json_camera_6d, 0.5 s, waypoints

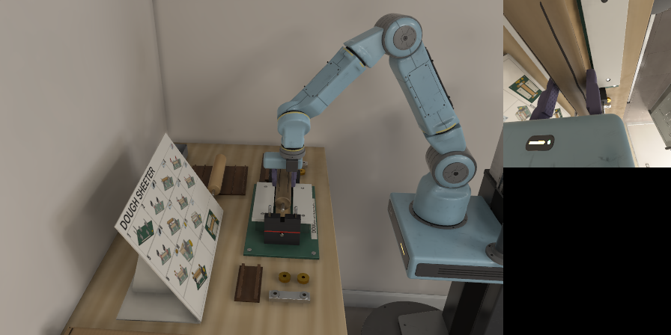R 112 41 1237, 2 86 51, 100 3 -8, 41. Base. Camera 783, -1 -87 -50
{"arm": {"position": [0.112, 0.041, 1.237], "rotation": [0.082, -0.511, 0.856, 0.997, 0.028, -0.078], "gripper": 0.041}, "base": [0.000, 0.000, 0.000]}

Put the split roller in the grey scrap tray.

{"arm": {"position": [0.068, -0.021, 1.262], "rotation": [0.087, -0.508, 0.857, 0.992, 0.126, -0.026], "gripper": 0.033}, "base": [0.000, 0.000, 0.000]}
